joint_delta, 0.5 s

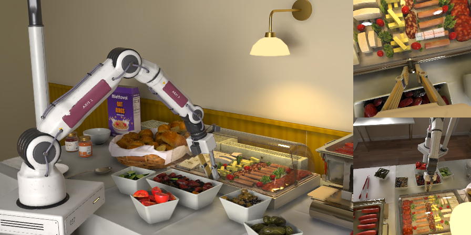R joints -47 45 89 0 26 163, 478 484 76, 23 24 -94, 88 -46 10, 22. Camera 860 -1332 732, -27 94 -22, 96 27 -2

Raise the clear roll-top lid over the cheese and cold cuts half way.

R495461437501586504478
